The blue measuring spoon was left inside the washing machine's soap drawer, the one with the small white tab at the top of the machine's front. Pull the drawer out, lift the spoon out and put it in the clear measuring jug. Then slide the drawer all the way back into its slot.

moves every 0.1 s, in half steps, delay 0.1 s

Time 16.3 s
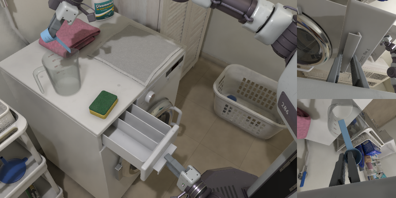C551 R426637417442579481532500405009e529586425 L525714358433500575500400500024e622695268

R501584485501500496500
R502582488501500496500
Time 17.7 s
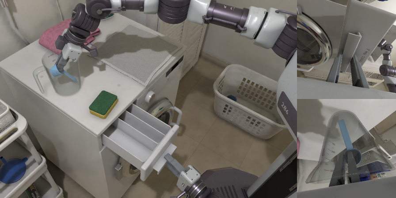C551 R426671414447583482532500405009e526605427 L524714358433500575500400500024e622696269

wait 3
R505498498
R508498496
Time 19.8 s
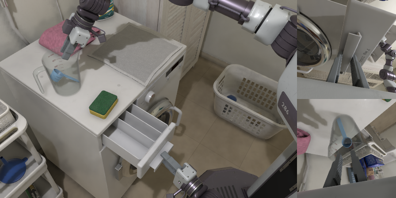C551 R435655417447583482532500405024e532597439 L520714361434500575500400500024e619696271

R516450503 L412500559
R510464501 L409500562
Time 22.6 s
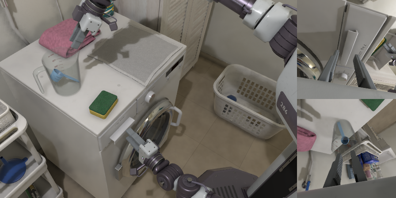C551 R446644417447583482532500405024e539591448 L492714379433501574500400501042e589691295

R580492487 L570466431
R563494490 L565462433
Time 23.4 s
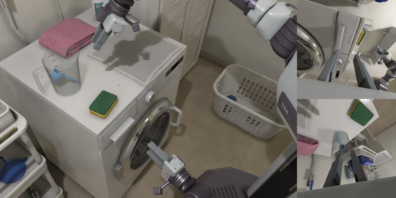C551 R462643414447583482532500405024e549593459 L510705361433500574500400500042e609695272

R503498497
hold
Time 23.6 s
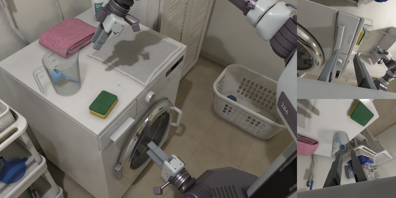C551 R462643414447583482532499405024e549593459 L510705361433500574500400500042e609695272

hold
hold
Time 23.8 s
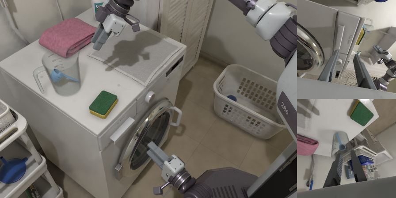C551 R462643414447583482532500405024e549593459 L510705361433500574500400500042e609695272

hold
hold
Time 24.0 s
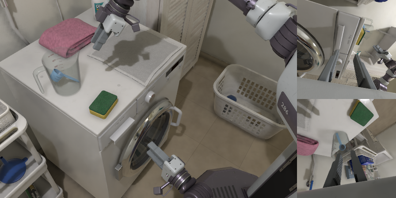C551 R462643414447583482532500405024e549593459 L510705361433500574500400500042e609695272

hold
hold
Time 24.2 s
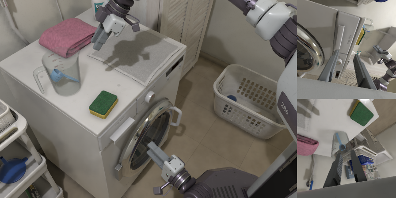C551 R462643414447583482532500405024e549593459 L510705361433500574500400500042e609695272

done
